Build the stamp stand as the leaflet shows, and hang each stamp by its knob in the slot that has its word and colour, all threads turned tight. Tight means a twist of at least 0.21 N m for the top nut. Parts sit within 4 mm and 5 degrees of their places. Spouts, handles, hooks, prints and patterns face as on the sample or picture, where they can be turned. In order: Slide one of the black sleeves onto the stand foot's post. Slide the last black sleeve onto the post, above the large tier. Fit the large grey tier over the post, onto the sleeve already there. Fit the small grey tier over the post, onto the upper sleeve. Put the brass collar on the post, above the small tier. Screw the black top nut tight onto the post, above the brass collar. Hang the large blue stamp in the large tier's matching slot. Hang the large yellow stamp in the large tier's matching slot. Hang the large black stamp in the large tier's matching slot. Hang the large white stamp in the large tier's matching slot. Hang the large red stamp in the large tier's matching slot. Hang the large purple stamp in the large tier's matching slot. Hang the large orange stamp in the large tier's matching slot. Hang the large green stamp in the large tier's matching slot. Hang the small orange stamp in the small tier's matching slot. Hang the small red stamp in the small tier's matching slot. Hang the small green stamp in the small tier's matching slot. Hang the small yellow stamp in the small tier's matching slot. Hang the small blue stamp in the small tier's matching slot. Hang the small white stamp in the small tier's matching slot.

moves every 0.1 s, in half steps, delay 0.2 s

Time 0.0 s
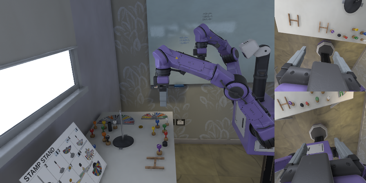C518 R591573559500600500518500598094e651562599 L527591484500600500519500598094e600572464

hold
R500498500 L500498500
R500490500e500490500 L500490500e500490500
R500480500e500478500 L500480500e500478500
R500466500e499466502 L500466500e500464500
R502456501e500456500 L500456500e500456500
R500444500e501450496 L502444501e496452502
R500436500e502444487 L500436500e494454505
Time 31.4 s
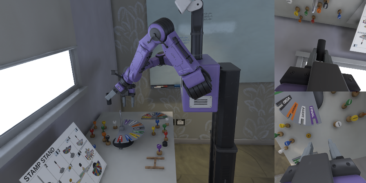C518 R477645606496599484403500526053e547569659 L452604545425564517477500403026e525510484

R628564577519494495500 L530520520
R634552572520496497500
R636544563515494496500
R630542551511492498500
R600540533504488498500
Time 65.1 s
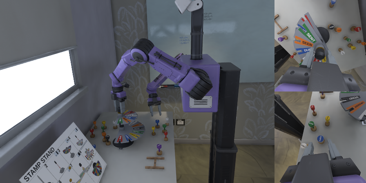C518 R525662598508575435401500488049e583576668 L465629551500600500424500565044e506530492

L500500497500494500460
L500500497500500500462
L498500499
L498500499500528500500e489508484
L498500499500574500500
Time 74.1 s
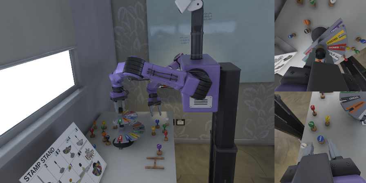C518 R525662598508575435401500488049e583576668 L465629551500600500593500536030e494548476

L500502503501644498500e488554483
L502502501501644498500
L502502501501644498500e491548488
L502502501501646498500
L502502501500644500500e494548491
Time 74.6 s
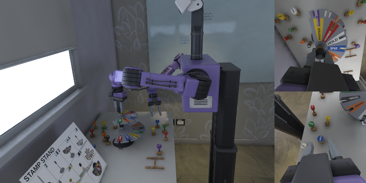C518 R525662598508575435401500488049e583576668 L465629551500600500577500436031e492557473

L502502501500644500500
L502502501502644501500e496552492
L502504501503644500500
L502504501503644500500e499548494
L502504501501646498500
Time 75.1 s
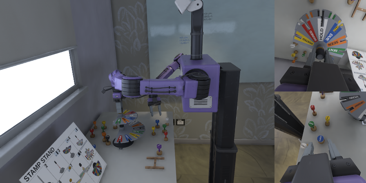C518 R525662598508575435401500488049e583576668 L465629551500600499470499405031e491569471

L503504500501646498500e501546498
L501504498501646498500
L501504498501638498500e503544500
L501504498500598500500
L500504500500552500500
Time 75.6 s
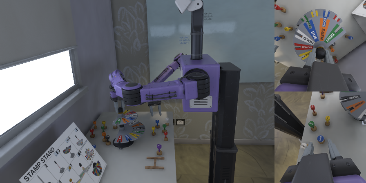C518 R525662598508575435401500488049e583576668 L465629551500600500405500470031e491576471

hold
hold
hold
L500504500500500500513
hold
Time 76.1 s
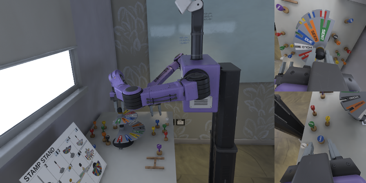C518 R525662598508575435401500488049e583576668 L465629551500600500401500513031e491579471

hold
hold
L502498501500494500500
L502498501500454500500
L500498500500410500500e497474500
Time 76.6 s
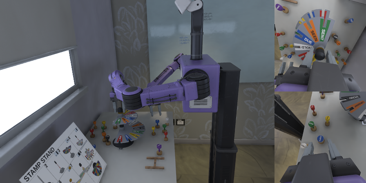C518 R525662598508575435401500488049e583577668 L465630551501600500401500513044e491579471

L500500500499374502500
L500500500500364500500e498468499
L500498500500362500500
L500498500500362500500e500468500
L498498499500362500500
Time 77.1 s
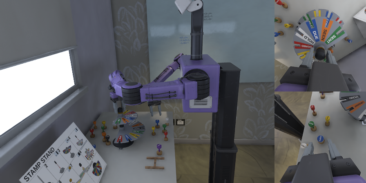C518 R525662598508575435401500488049e583577668 L465630551500600500424500435044e491572471

L500500500500362500500e501464506
L500500500500362500500
L500500500500368500500e504462505
L500498500500408500500
L501500498500452500460
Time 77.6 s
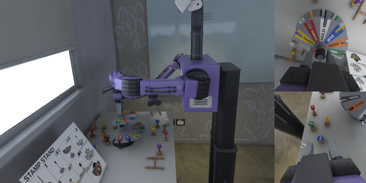C518 R525662598508575435401500488049e583576668 L465629551500600500518500402044e491564471

L501500498500488500460
L500500500500498500467
hold
L500500500500508500500
L500500500500548500500e498518496
L500500500500594500500
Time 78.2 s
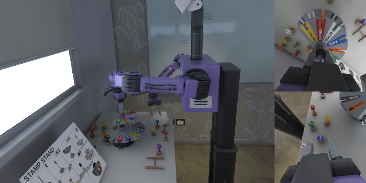C518 R525662598508575435401500488049e583576668 L465629551500600500539500408031e491562472

L502500501503630500500e496544492
L506500502506640499500
L512500501504642498500e497548490
L508500499503642500500e499542494
L504502498501642498500
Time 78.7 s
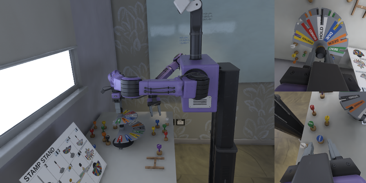C518 R525662598508575435401500488049e583576668 L464629551500600500467500406032e491569471

L507502498502644497500e502546494
L505502496501642498500
L502502497501636498500e504546498
L502502497501598498500
hold
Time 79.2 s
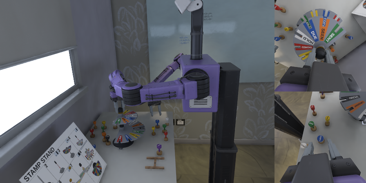C518 R525662598508575435401500488049e583576668 L465629551500600500404500471032e491576471

hold
L499502504
hold
R501502498 L499502504500504503522
R501516486
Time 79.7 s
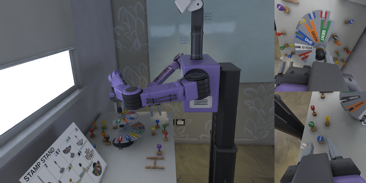C518 R525662598508575435401500488049e583576668 L465629550501600500401501512031e491579471

R502532471
R502544461
R503544460
R503530470
R502514487502500501460 L501496498
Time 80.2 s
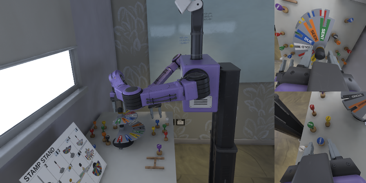C518 R525667594508575435401500488049e579578668 L465630551500600500401500514053e491579471

R501504498502500501460 L502484501
R502500501500500500460 L502466501500496500500
R500500500500500500490 L497450500497484500500
R500500500500500500490 L496444499493464500500
R500500500500500500490 L492446501488434499500e498440529
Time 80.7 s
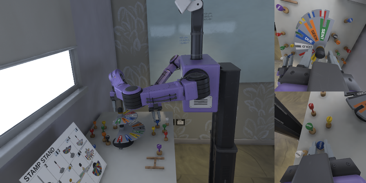C518 R526670591508575435401500488026e575579668 L465627551500600500401500513053e491578471

R500498500 L489456502485408496496e502436534
R500484500 L484470501482390494500e503442545
R496464499500502500500 L482482501482384491500e507450543
R484434491500508500500 L477496500484380488500
R470414477500516500500 L473510499487378488500
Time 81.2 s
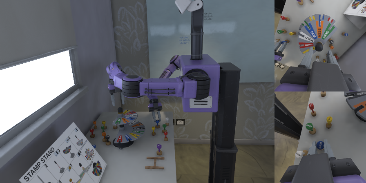C518 R526669591508575435401500488026e576578668 L463617551505599491411501455049e491563479

R445408450500530500500 L464528498489378484500
R426416422500540500500 L458544496493380482500e499518527
R421424392500542500500 L450564490496380479500e499540512
R429430376500538500500 L446580485500380480500e492550497
R442434365497532500500 L444596478503378480500e494556475
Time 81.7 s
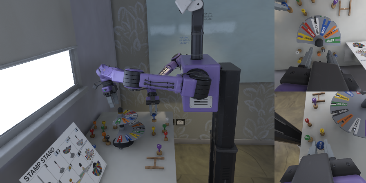C518 R518653584498576435400500503026e577576668 L457620551522597494472501404049e492561485

R454438359497528500500e370484459 L447608475506380482500
R462444355499530502500 L451616473509380484500
R466450353500534500500 L455618471512380487500
R467464355500542500500 L465612473514386491500
R467478355499552502500e366538386 L475598476515394494500
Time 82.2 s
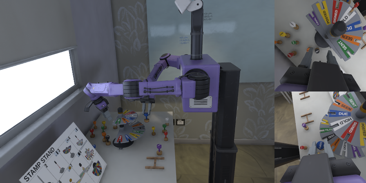C518 R504638552480576438405500530026e544572658 L445643547529592526567499426049e491575477

R469500356499570502500e373578353 L489572484512416497500
R466520359499590502500e382598318 L500546490510440497500
R458544373498608503500e405602285 L502522497507468500500
R451564393498620503500e440600271
R441578425499622504500e480596289
